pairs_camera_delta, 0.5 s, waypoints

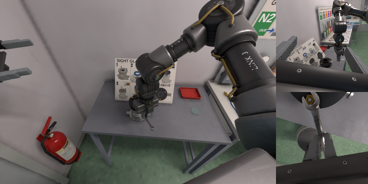R 36 122 594, 0 73 68, 89 -31 33, 12. L -340 -109 350, 94 -26 22, 33 85 -41, 110. Base. Camera 635, 0 -73 -68

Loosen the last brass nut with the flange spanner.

R: position x=+14 y=+9 z=-13 rotation rx=-0.1 ry=+0.2 rz=+0.3 grip=-12 | L: position x=+0 y=+0 z=+0 | base forward=+0 left=+0 turn_left=+0.0
